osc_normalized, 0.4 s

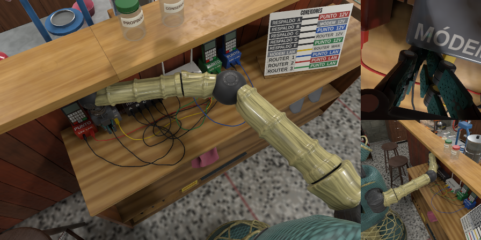R 872 183 47, 0 -1 -100, -11 -99 1, 10. Base. Camera 293 190 958, 40 -26 -88, -59 -81 -3

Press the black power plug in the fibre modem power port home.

[0.036, -0.006, 0.001, 0.000, 0.000, 0.000, 1.00, 0.000, 0.000, 0.000]
